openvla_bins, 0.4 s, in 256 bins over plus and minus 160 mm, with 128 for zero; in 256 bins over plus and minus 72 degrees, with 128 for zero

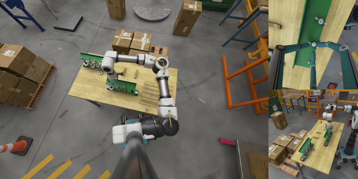R -176 -57 914, 0 36 93, -46 83 -32, 24, tips 0 -19 199, 17 9 200, -15 8 199. Base. Camera 1041, 0 -36 -93

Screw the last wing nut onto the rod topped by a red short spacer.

128 123 115 128 128 128 38 128 128 128 128 128 128 127 129 128 128 128 128
